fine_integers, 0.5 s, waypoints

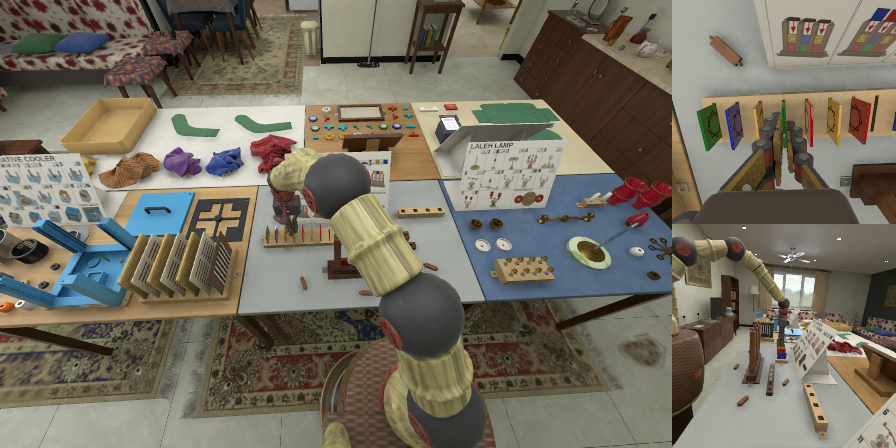R 573 373 75, 0 0 -100, 6 -100 0, 3. Base. Camera 5 199 915, 58 0 -81, 1 -100 0
57321,37343,7517,31385,984,10,285,0,0,0

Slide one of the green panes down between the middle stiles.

56404,35750,14544,31394,-793,58,1,-4,14,-1
